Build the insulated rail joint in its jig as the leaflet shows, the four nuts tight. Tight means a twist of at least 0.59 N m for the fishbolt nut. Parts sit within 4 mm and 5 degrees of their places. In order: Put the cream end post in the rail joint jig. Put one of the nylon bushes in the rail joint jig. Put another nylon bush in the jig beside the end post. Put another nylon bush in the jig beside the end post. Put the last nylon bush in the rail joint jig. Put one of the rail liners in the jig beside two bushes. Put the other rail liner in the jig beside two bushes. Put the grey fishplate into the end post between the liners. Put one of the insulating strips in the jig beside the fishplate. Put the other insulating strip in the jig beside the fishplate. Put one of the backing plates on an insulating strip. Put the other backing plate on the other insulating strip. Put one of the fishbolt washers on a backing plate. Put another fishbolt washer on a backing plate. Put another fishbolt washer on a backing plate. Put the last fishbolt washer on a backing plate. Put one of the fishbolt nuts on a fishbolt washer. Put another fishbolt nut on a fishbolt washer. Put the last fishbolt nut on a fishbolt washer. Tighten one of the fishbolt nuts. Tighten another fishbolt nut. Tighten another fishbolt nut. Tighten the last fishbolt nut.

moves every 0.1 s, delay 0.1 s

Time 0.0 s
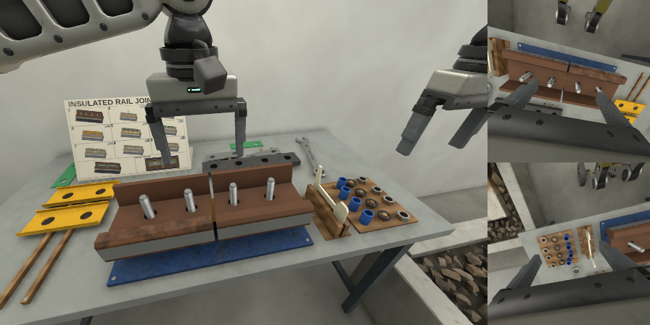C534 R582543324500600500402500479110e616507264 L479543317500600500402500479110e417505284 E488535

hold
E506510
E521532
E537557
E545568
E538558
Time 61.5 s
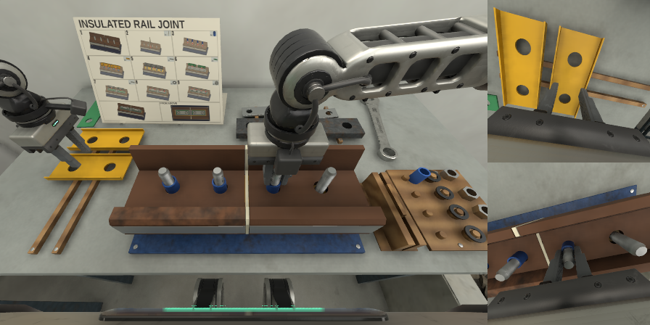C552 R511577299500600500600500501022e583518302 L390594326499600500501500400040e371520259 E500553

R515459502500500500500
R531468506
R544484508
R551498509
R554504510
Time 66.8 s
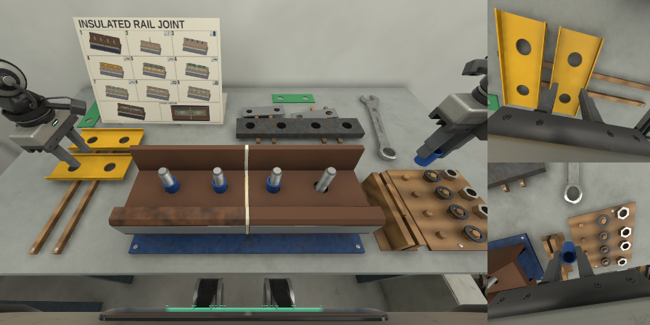C552 R592573313500600500600500501026e625525250 L390594326499600500501500400040e371520259 E500553

R457473489
R456475490
R453481489
R451488488
R450495488
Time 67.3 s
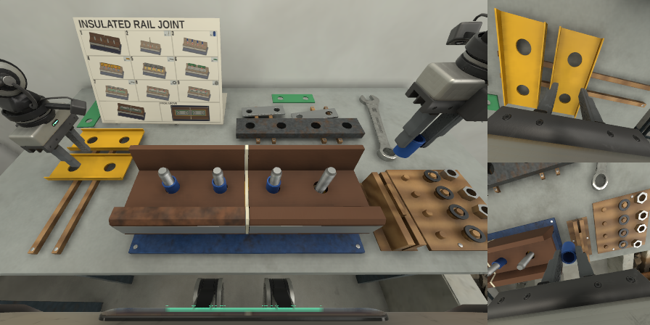C552 R567559307500600500600500501026e621520262 L390594326499600500501500400040e371520259 E500553

R450500488e479488535
R452503489
R458503490
R469503492
R480502495
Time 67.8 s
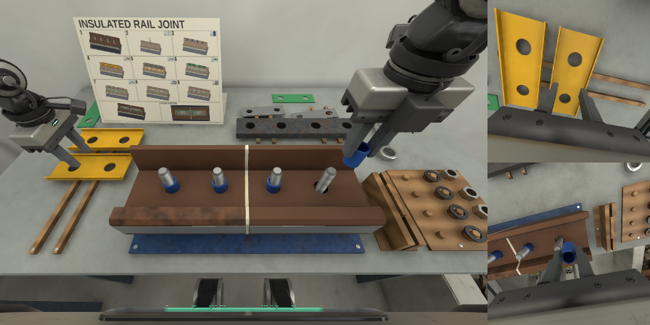C552 R541558301501600500600499501026e610514280 L390594326499600500501500400040e371520259 E500553

R491501498
hold
R500500500
hold
R500501500
R500505501
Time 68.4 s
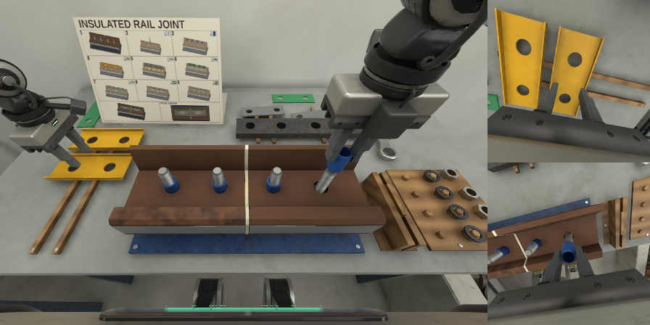C552 R536559299500600500600500501026e606514284 L390594326499600500501500400040e371520259 E500553

R501509501
R501513501
R500516500
R500521500
R500526500
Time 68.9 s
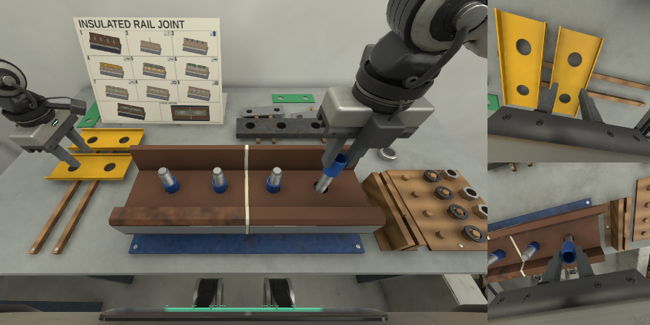C552 R536564300500600500600500501026e606516284 L390594326499600500501500400040e371520259 E500553

R500527500
R500525500
R500519500
R500513500
R500507500e500500500
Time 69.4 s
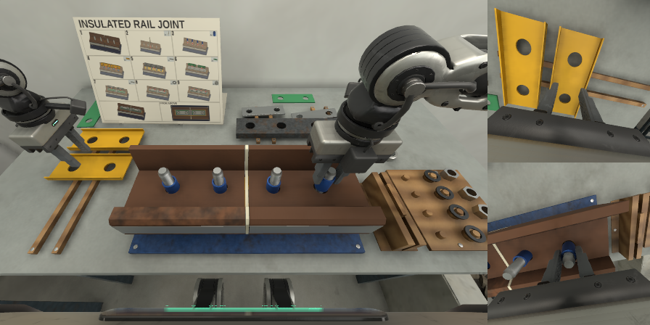C552 R536578300500600500600500501026e607523285 L390594326499600500501500400040e371520259 E500553

R500502500500500500511
hold
hold
R500500500
hold
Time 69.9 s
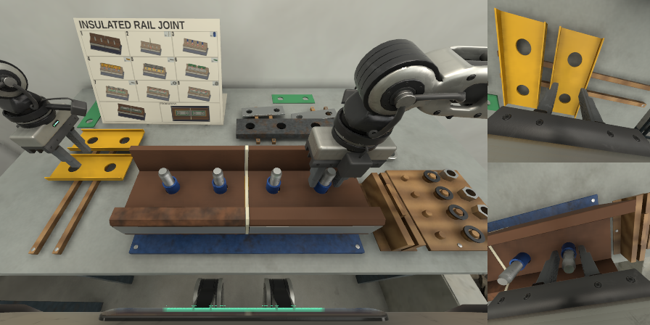C552 R536580300500600500600500501037e607523285 L390594326499600500501500400040e371520259 E500553

hold
R500494500
R500487499
R500485499
R500487499
R500492500501500500500
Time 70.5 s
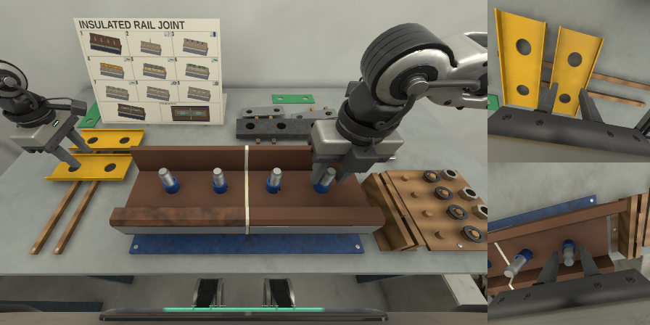C552 R536576299500600500600500501037e607521285 L390594326499600500501500400040e371520259 E500553

R500497500501500500485 L500501500
R500499501500500500500 L500506500
R500500501 L500512499500501499500
R500504500 L500516499
R500508500 L500517499e500509502
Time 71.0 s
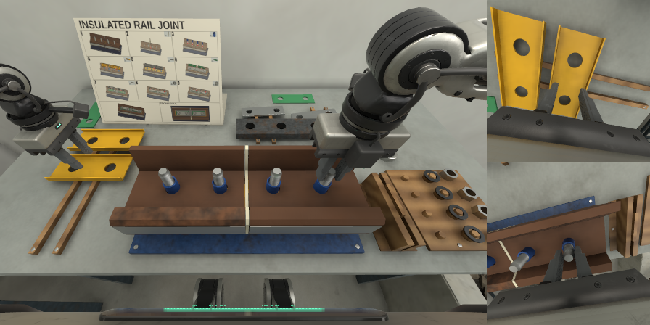C552 R536573299500600500600500501022e607521285 L390597326500600500500500400040e371520260 E500553

R500511500 L501515500
R500511500 L500511500
R500511500 L500506500500500500500
R500511500 L500503500500500500520
R500512500
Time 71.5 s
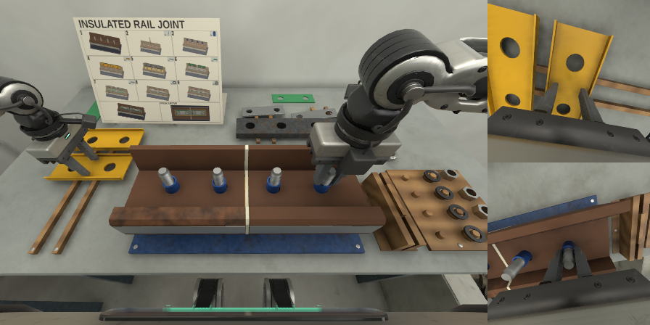C552 R536578300500600501600500501022e607523285 L390603326500600500500500400040e371523261 E500553

R500514500
R500515499
hold
hold
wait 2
R500507500 L500492501
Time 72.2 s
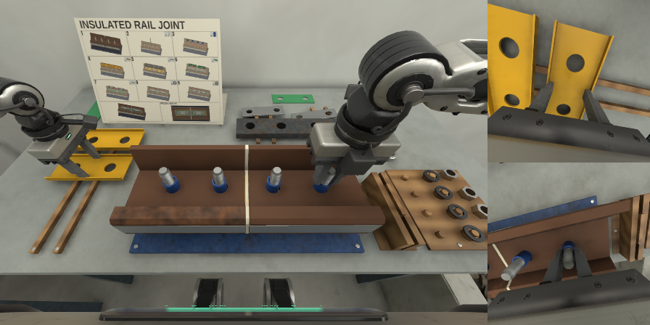C552 R536578300500600502600500501022e607523285 L390603326500600500500500400056e371523261 E500553

R500497500 L501483501
R500480500e500487499 L505469500
R501462500500499500540 L510458497
R504459505500497500540 L517454494
R508466511500495500540 L524455493
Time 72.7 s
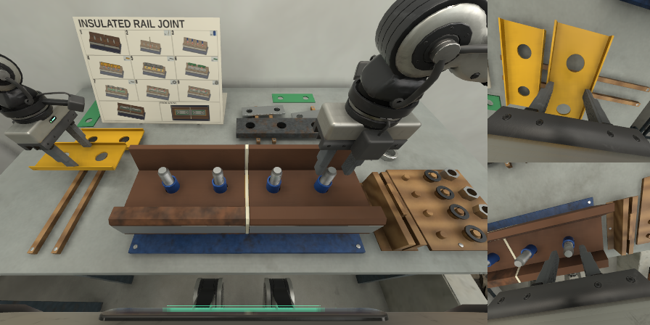C552 R537567300500600501600500502055e607518284 L393588325500600501500501400056e370521258 E500553

R513480516500490500528 L528457492
R516493520500484500500 L531458490499500500500
R518501524500482500500 L536463488e504484506
R519503526500482500500 L540470487
R520504526500482500500 L545481485
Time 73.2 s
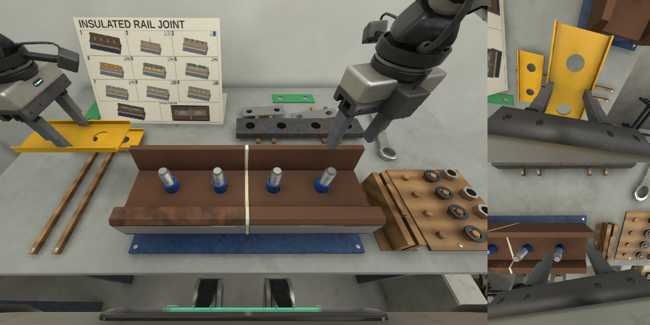C552 R544560310500600500596500527080e609517281 L410566320500600500500500400056e371515258 E500553

R520504526500482500500 L548490484
R520504526501482499500 L550496484
R519504526501482499500 L551499483
R519504526500482500500 L551500483e519483525
R519505525500482500500 L551501484e523481527
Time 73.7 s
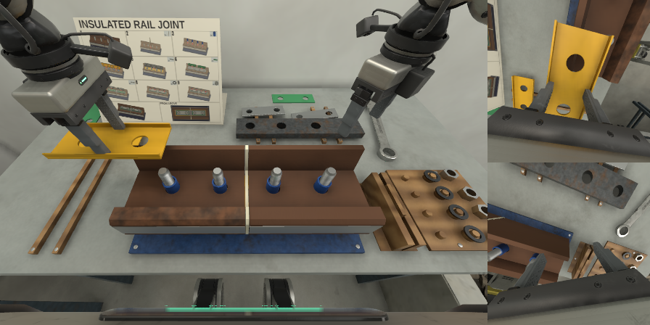C552 R556562326500600500580500560090e610520280 L440562310500600500500500400056e379506271 E500553

R519508525501482500500 L551501483
R518510525501482500500 L550502483
R520513526500482500500 L547503485
R521516527500482500500 L542503486
R520520527501482500500 L532502490e527489517
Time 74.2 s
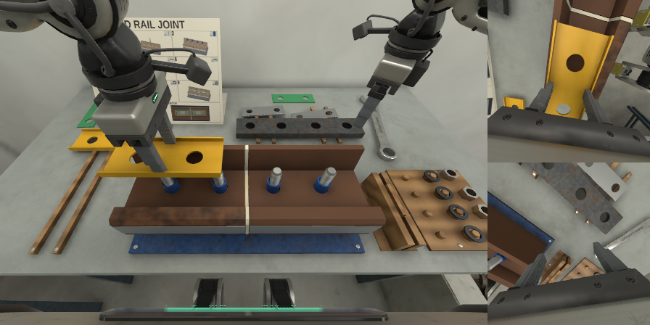C552 R566567339500600500558501581090e609522282 L464563302500600500500500400056e392499284 E500553

R520523526501481499500 L520502494500499500500
R520524526501481499500 L509501498
R519524526500482500500
R519524526500482500500 L500500500
R519524526501482500500
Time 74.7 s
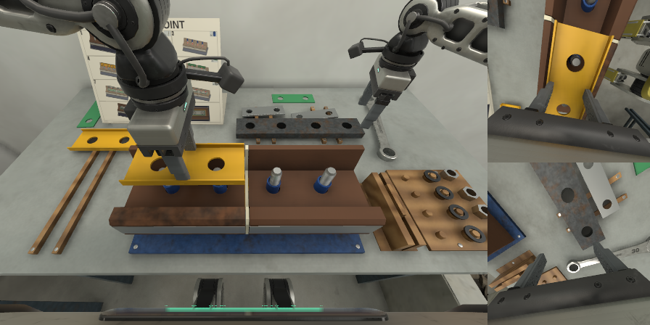C552 R577580354500600500527500596090e605526286 L471563299499600500501500400056e401496290 E500553

R518523524501483500500
R516521522500485500500
R512515516500489499500
R507509510501493499500
R504504505
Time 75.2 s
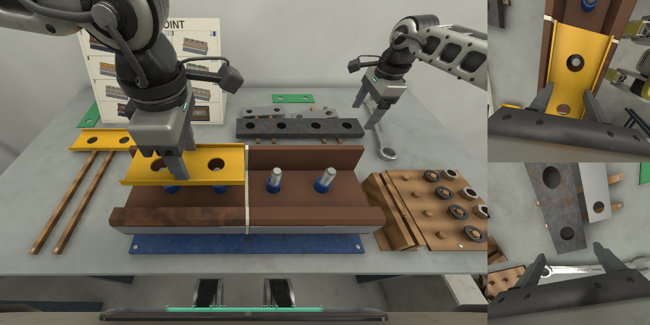C552 R585591365500600500501500600090e597531293 L471564299500600500501500400056e401496289 E500553

R501501501500499500500
R500500500
hold
hold
L500504499500501499500
L500509498
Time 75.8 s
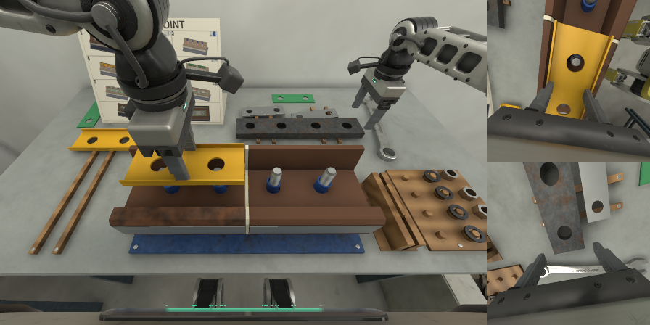C552 R586591366500600500499500600090e596531294 L471564299500600500501500400056e401496290 E500553

L500513498
L501515499
L501518500
L500520500
L500516500
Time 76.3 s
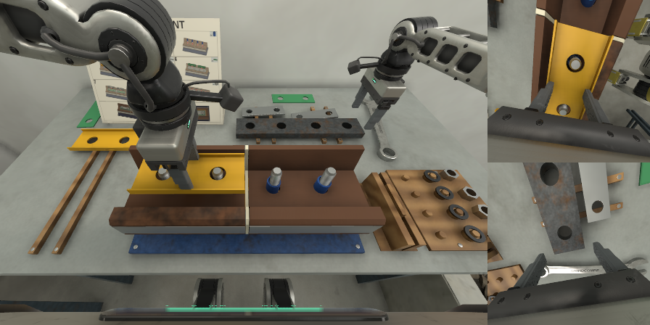C552 R586591365500600500499500600090e596531294 L471571299500600500500500400056e401500291 E500553

L500512500
L500512500
L500513500
L500512500
L500510500
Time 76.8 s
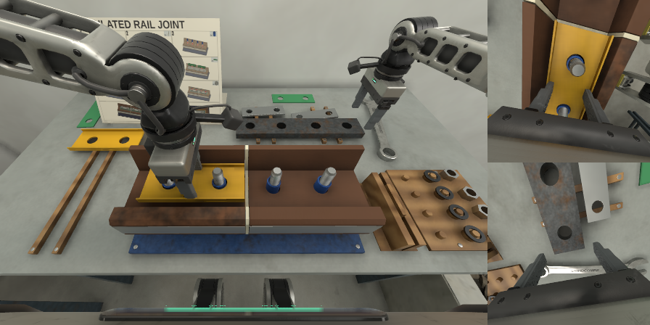C552 R586591365500600500499500600090e596531294 L471579299500600500500500400056e402504294 E500553

L500506500
L500503500
hold
hold
L500500500500500500490
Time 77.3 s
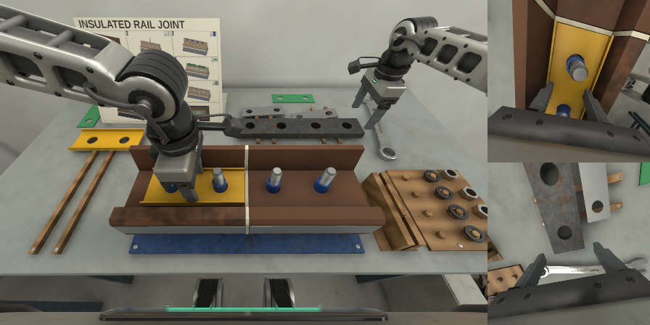C552 R586591365500600500499500600090e596531294 L471582299500600500500500400056e402505295 E500553

L500500500500500500490
hold
hold
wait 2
L500491500500500500497
L500480500e498487494
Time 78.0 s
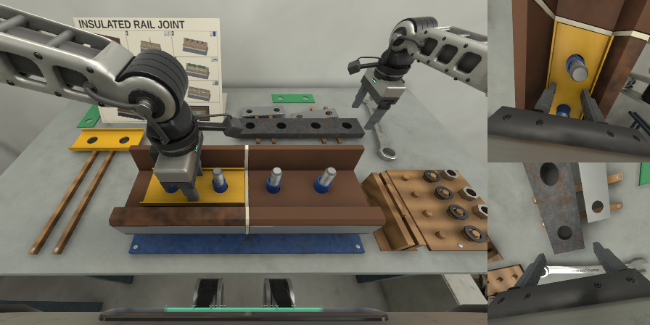C552 R586591365500600500499500600090e596531294 L471582299500600500500500400046e403505295 E500553

L500467500
L498458501
L488458508
L477466515500500500497
L466483523
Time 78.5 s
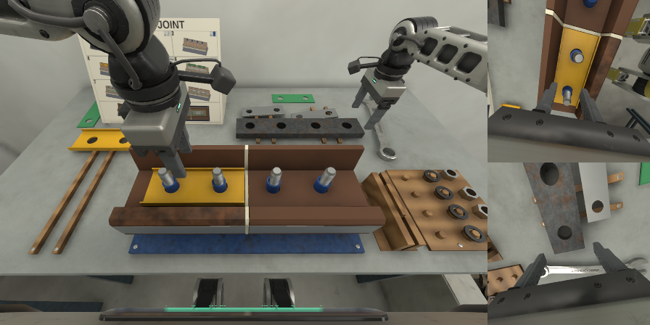C552 R586591366500600500499500600090e596531294 L468562301501600500500500400040e399498289 E500553

L458498528e473511480
L454505530e476513481
L454506530
L455508530
L455509530
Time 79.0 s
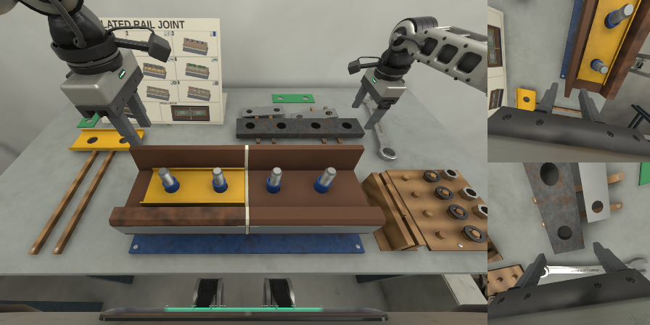C552 R586591366500600500499500600090e596531294 L445562316501600500500500400040e385503278 E500553

L456513530
L457518529
L459522528e495509496
L460525527
L461527526
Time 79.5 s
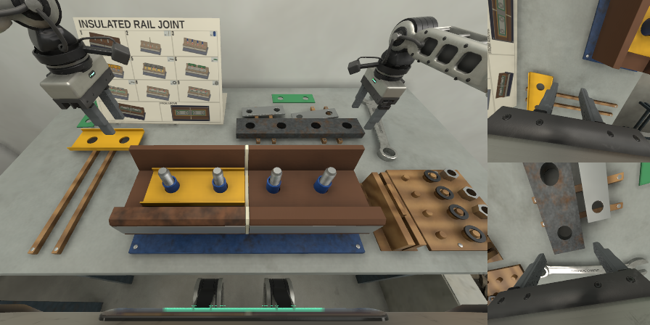C552 R586591365500600500499500600090e596531294 L421571332501600500500500400040e379511273 E500553

L461529526
L461529526
L462528526
L464526525
L468524523
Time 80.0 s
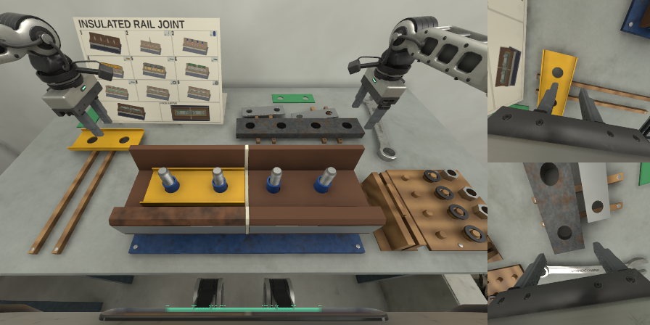C552 R586591365500600500499500600090e596531294 L399587346501600499500499400040e380517277 E500553

L476518517
L486511511
L494504506
hold
hold
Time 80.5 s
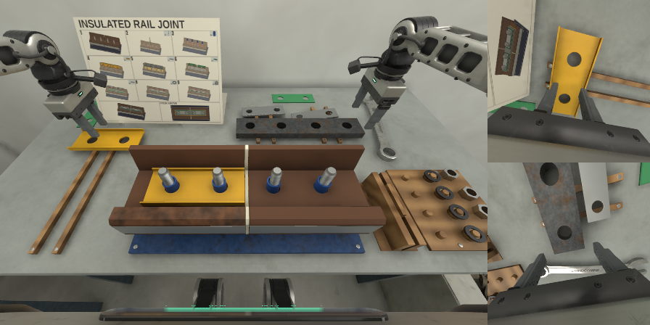C552 R586591365500600500499500600090e596531294 L389594352501600500500500400040e384522282 E500553

hold
hold
hold
L500506500
L500513499500499501500
L501517499
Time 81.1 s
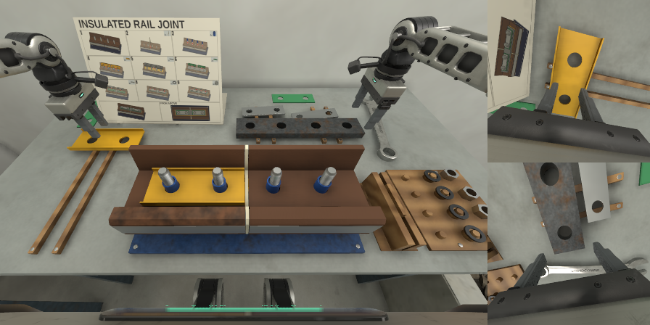C552 R586591365500600500499500600090e596531294 L389595353500600500500500400040e384523282 E500553

L501518500
L500515500
L500511500
L500506500
L500503500500500500519
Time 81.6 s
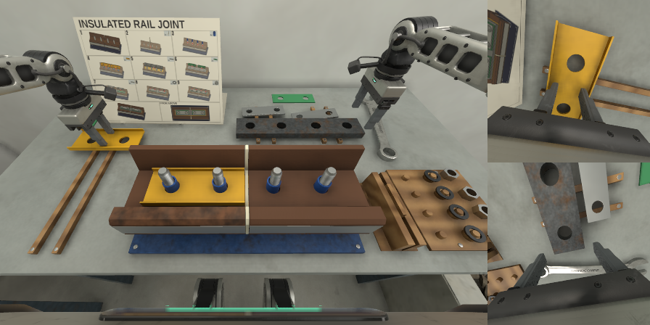C552 R586591365500600500499500600090e596531294 L390603352500600500501500400040e385526284 E500553

hold
hold
hold
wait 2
Re500499500 L500492499e499493499
L501482499
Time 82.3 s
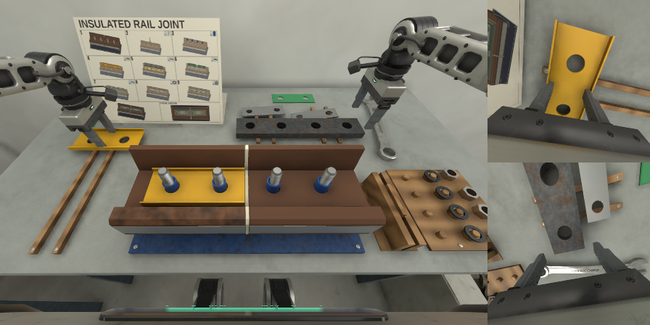C552 R586591365500600500499500600090e596531294 L390603352500600500501500400056e385526284 E500553

L508470497
L518463493
L530465488
L540471484
L544475482
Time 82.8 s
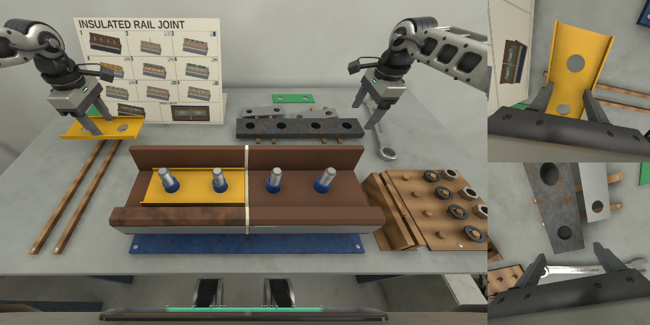C552 R586591366500600500499500600090e596531294 L400587348499600500501500400056e383519280 E500553

L545475482e501485498
L545475482e504485501
L545475482e506486503
L545476482e508488506
L546476482e510485507
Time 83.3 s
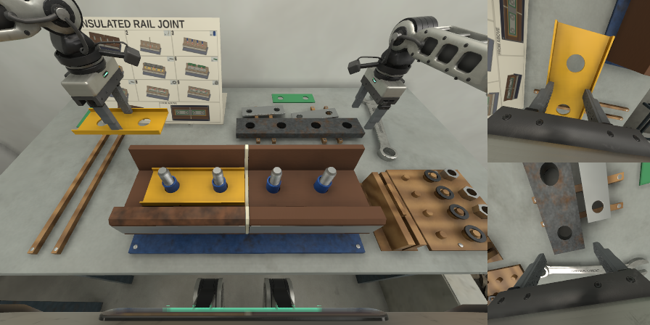C552 R586591365500600500499500600090e596531294 L424573339499600500501500400056e383511279 E500553

L546478482
L547480481
L548485480
L549490480
L550495480e526487517
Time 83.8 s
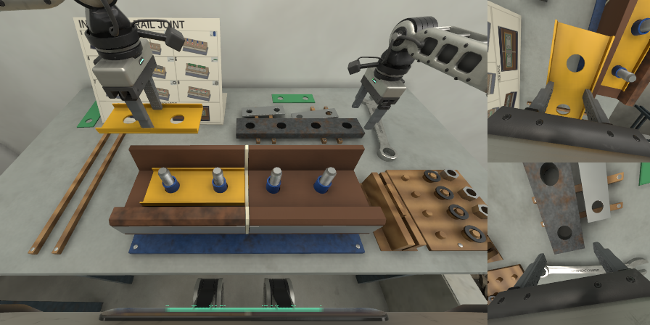C552 R586591365500600500499500600090e596531294 L450563328499600500501500400056e391504285 E500553

L551498481e530488518
L551499480e532491518
L550500480e535491517
L550500479e538491515
L551499480e541492514
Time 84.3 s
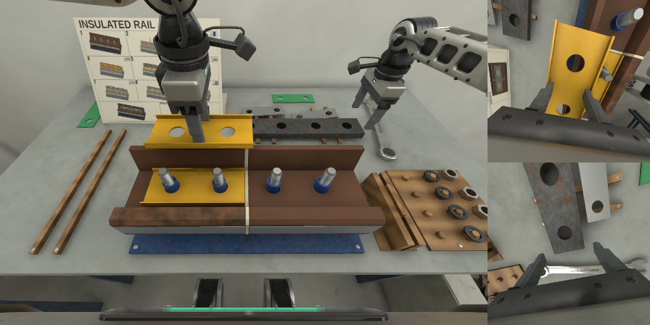C552 R586592365500600500499500600090e596531294 L478562317499600500501500400056e408498295 E500553

L550499480e543494512
L550500480500500499500e544495509
L550501480e546497507
L550501480e547497504
L547502481
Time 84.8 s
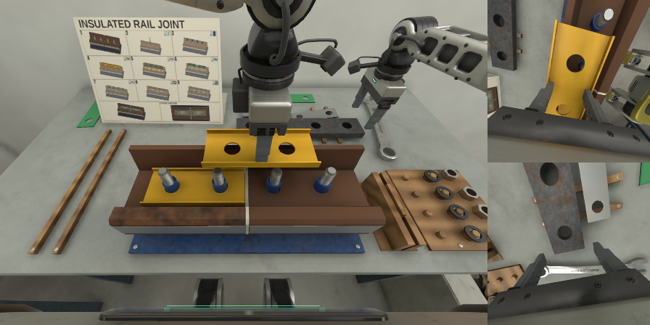C552 R586591365500600500499500600090e596531294 L506562306500600500501500400056e433494301 E500553

L542503483
L532503488
L520502492
L509501496
hold
